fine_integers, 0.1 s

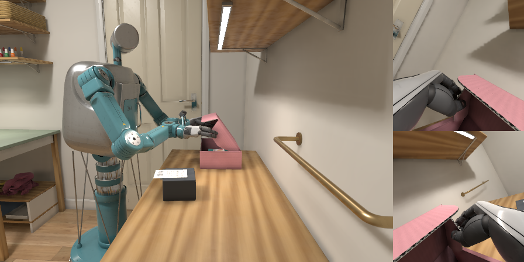R 566 -126 161, 94 26 -24, 31 -93 20, 1, tips 16 42 123, 21 59 125, 4 55 123. L 564 112 163, 94 -24 -24, -29 -94 -20, 1, tips 16 -41 123, 21 -60 125, 4 -55 124. Base. Camera 551 -1184 378, -6 98 -19, 100 6 0
56643,-12575,16121,-23804,-5711,-19064,74,1557,4152,12271,2116,5950,12534,428,5502,12349,56384,11201,16347,23921,-5498,19171,100,1589,-4129,12250,2077,-5978,12515,398,-5481,12381,0,0,0

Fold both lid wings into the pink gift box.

56351,-12492,15476,-23503,-5709,-19511,29,1435,4848,11997,2018,5019,12223,428,5437,12300,56000,11064,15700,23577,-5633,19592,0,1525,-4727,12037,2074,-5132,12236,399,-5508,12358,3,-12,1
